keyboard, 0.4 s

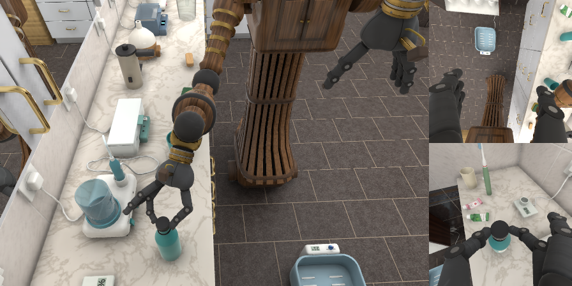R -126 656 321, -27 62 -74, -95 -7 29, 29, tips 0 -25 145, 23 86 141, 0 21 146, -23 92 138. L 309 374 488, 0 100 0, -100 0 -4, 126, tips 0 76 145, 23 -74 147, 0 -74 147, -23 -74 147. Camera 1699, 0 76 65, 100 0 0

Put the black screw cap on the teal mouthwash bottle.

R> d1 f4 s1 x15 L> d1
